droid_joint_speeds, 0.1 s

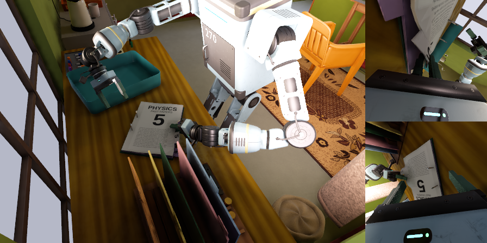R joints 91 7 -89 36 -54 75 -27, 586 -9 153, -21 64 -74, 65 -48 -59, 110. L joints 18 53 -40 110 100 -26 39, 383 159 50, 39 -82 -42, 39 -27 88, 14. Torso joints 494. Base. Camera 664 774 813, -32 -61 -73, -90 44 2

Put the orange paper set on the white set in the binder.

[0.00, 0.01, 0.00, 0.02, 0.00, -0.01, 0.01, 0.00, -0.12, 0.10, 0.07, 0.09, 0.09, 0.03, -0.08, 0.87, 0.000, 0.000, 0.000, 0.00]
